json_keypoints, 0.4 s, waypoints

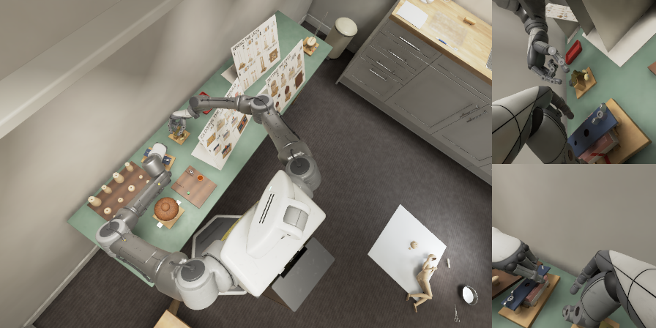R 699 -142 867, -30 53 -80, 87 50 0, 10, tips 15 32 134, 17 69 135, 7 47 80, -11 44 71. L 664 4 838, 32 14 -94, -48 88 -3, 50, tips 11 -6 134, 16 -96 136, 7 -47 80, -11 -43 72. Base. Camera 147 204 2151, 12 -37 -92, -69 -70 19
{"right": {"points": [734.6, -205.1, 962.4, 685.7, -149.6, 866.7, 712.0, -134.5, 866.8], "thumb": [15.5, 31.6, 133.9], "index": [16.6, 69.2, 135.4], "middle": [7.2, 47.0, 79.8], "ring": [-10.7, 43.6, 71.3]}, "left": {"points": [625.9, -12.5, 950.8, 647.1, 35.1, 837.2, 680.4, -26.2, 839.2], "thumb": [11.2, -5.6, 134.3], "index": [16.0, -96.0, 135.6], "middle": [6.9, -47.2, 79.9], "ring": [-10.8, -43.4, 71.8]}, "base": [0.0, 0.0, 0.000]}

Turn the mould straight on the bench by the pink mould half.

{"right": {"points": [734.7, -205.0, 962.1, 685.7, -149.5, 866.4, 712.1, -134.4, 866.5], "thumb": [15.6, 31.5, 133.9], "index": [16.4, 68.7, 135.2], "middle": [7.1, 47.1, 79.3], "ring": [-10.7, 43.6, 71.4]}, "left": {"points": [628.7, -13.6, 920.1, 647.7, 33.7, 806.0, 681.8, -27.0, 807.8], "thumb": [10.7, -5.7, 134.3], "index": [16.0, -96.2, 135.6], "middle": [7.0, -47.1, 80.2], "ring": [-10.8, -43.7, 71.6]}}
